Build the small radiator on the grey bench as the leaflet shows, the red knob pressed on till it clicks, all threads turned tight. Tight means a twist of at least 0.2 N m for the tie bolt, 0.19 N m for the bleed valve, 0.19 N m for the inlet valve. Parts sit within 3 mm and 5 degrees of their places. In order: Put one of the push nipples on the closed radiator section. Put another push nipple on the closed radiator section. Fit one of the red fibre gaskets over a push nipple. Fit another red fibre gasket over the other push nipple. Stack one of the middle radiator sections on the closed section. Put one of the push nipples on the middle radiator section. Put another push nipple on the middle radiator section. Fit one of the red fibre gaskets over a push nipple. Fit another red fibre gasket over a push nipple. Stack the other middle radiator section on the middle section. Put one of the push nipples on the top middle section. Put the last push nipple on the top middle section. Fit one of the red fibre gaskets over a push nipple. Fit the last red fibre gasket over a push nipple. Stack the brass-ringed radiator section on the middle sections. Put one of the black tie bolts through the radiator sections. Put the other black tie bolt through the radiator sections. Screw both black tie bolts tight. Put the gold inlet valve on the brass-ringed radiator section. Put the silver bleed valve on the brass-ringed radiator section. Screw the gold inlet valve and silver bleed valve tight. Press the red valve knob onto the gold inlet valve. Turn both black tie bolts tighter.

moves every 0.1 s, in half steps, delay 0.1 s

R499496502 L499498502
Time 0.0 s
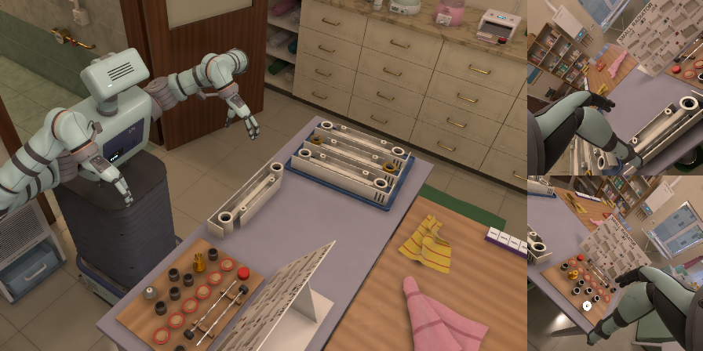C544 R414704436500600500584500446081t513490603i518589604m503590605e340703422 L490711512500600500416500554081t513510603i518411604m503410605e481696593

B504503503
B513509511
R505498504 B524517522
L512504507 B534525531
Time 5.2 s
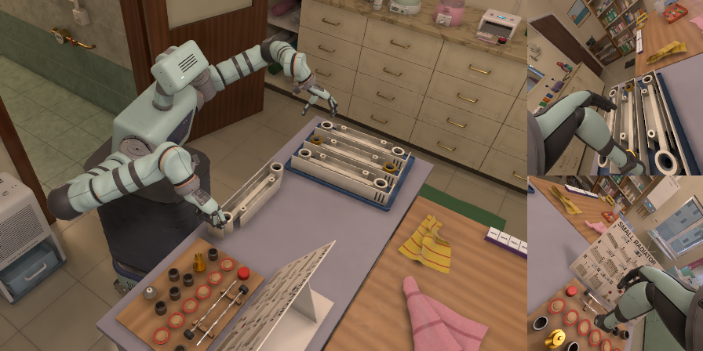C544 R473725428500600501581501441032t514508602i513569593m505536563e385705429 L559726558502599489400502494081t513516600i518420605m503413605e513704631

R477556422498522499500t499501493 L559540536490466498500t500492503m500505500
R477556422500524500500t500504495 L559540536491466497500t500488502m500504500
R479556422500524500500t500504499i500498500 L557540536491466497500t500492502i500503500m500502500
R479558422498522499500t500509500i501491498m500500498 L557542536490466498500t500475503i499516500m500511499
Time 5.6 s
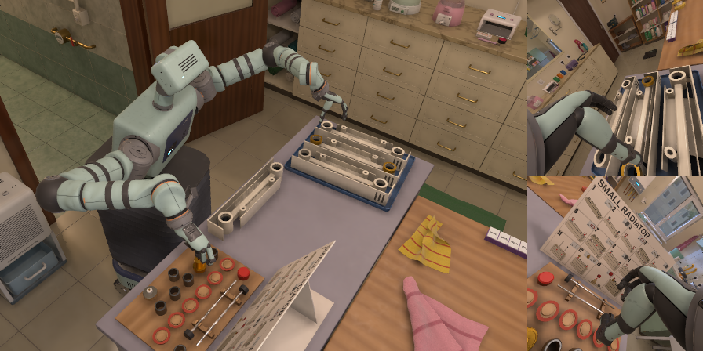C544 R468738410500600501569501428030t513509592i513568591m505536563e377703433 L573735566507598483405501468073t513505604i518421605m503420605e515709632

R479558422498522499500t500501499i500499500m500500499 L557542536490466498500t500496500i499500500m500501500
R479556422498524499500i500502501 L557540536492466499500t500483500i500508500m500506500
R479556422500524500500m500500501 L557540536492466499500t500507498i501491499m500496500
R479558422500524500500 L555540535491464497500
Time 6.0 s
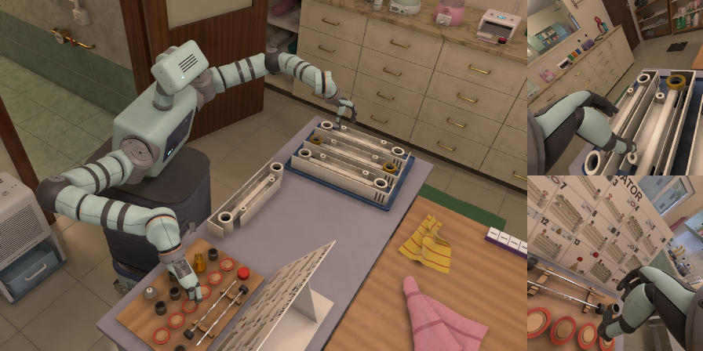C544 R463752392500600500555500417027t513512591i513566591m505536562e377703433 L586745573512597478417497444052t513491606i517429606m504425605e517714630

R480558425498526499500 L552536532491464497500i500493500m500496500
R482558427498528499500 L547534530490466498500i500497500
R484558433498524499500 L542530526490466498500
R486554444498516499500 L538528524491468497500
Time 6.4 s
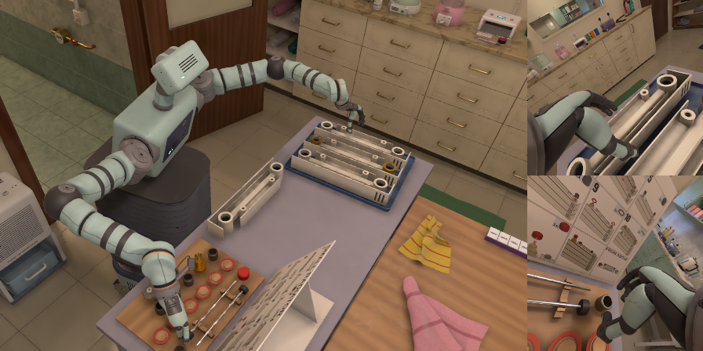C544 R458766374500600500538500408028t513511591i513567592m505536563e382706430 L598754580519595475436493424066t513499604i518421605m503421605e519719625

R493530468 L540534525492474497500
R498506493500502500500 L541540528496482499500
L525526520498490499500
R501496504 L505508508
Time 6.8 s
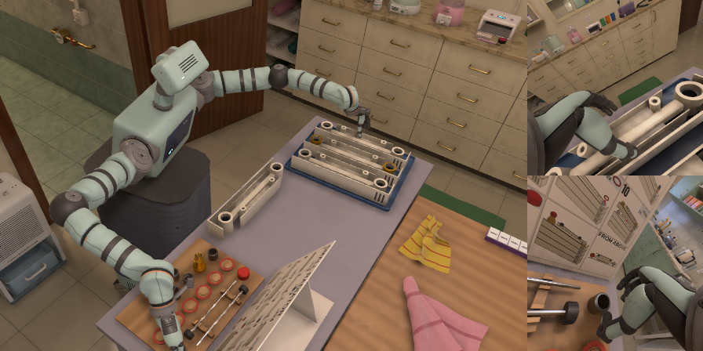C544 R457772368500600500533500406028t513511591i513567592m505536563e386710427 L608763585524594475450489414066t513500604i518421605m503421605e521724617

hold
hold
hold
hold
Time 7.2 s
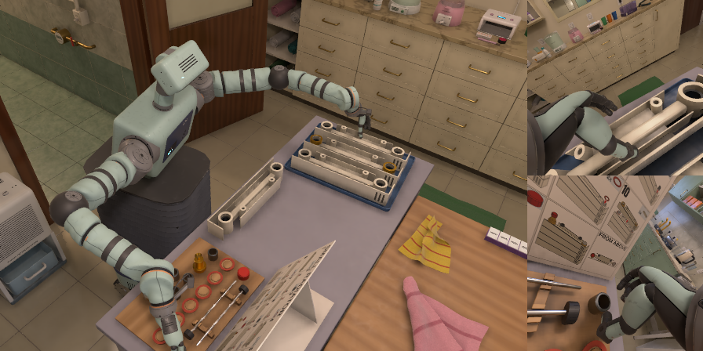C544 R457772368500600500533500406028t513511591i513567592m505536563e386710427 L608763585524594474450489414066t513500604i518421605m503421605e522724616

R501494504 L497496501
R500492506 L497494503
R499492504 L497494503
hold
hold
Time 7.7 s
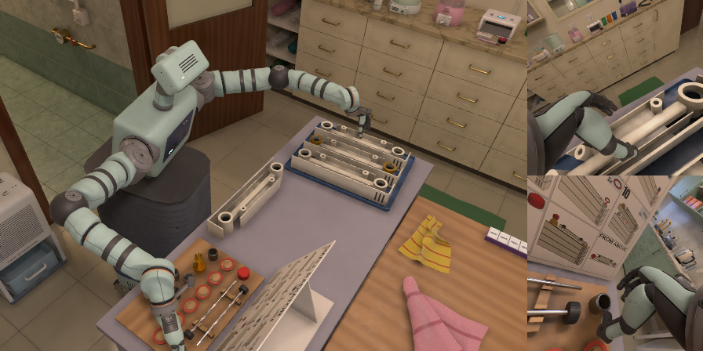C544 R457771369500600500533500406028t513511591i513567592m505536563e386710427 L608762585524594474450489414066t513500604i518421605m503421605e522724616

R502500501
R502504501
R502516501
R499526502
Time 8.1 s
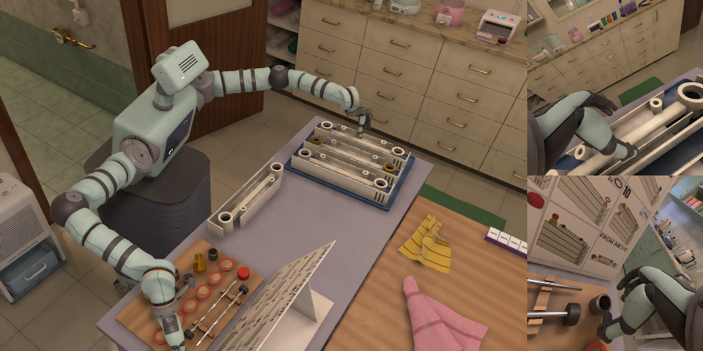C544 R458772368500600500533500406028t513511591i513567592m505536563e386710427 L608762585524594474450489414066t513500604i518421605m503421605e522724616

R497526501
R497520503
R499514504
R499508502
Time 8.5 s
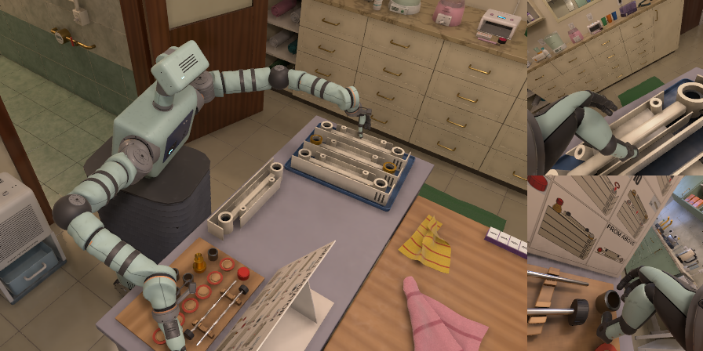C544 R458778368500600500533500406028t513511591i513567592m505536563e387712426 L608762585524594474450489414066t513500604i518421605m503421605e522724616

hold
hold
Rt500502500i500497500
Rt501508500i501491500
Rt501512500i501488500
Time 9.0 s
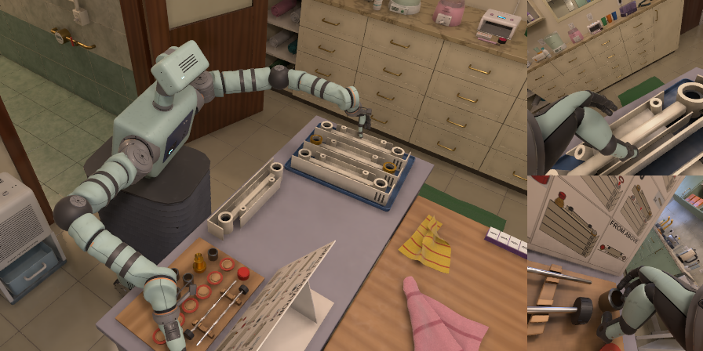C544 R458780368500600500533500406028t513511591i513567592m505536563e388712426 L608762585524594474450489414066t513500604i518421605m503421605e522724616

Rt501511500i500495500
Ri500497500
Rt499496499i500498498m500500499
Rt499497498i501494497m500500498
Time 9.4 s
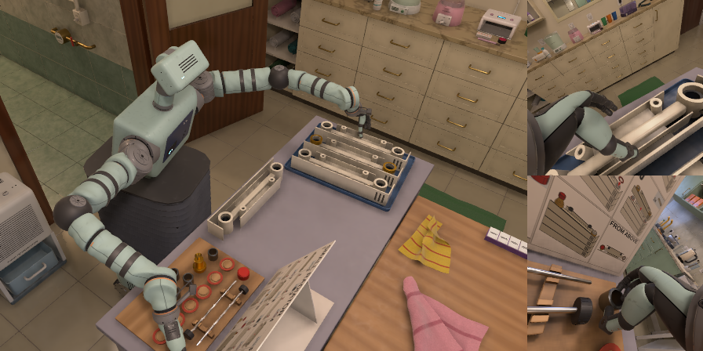C544 R458780368500600500533500406016t514520591i514560592m505536563e388712426 L608762585524594474450489414066t513500604i518421605m503421605e522724616

Rt500500498i502492496m500500497
Ri501495498
Rt501506499i501495499m500500497
Ri500494500
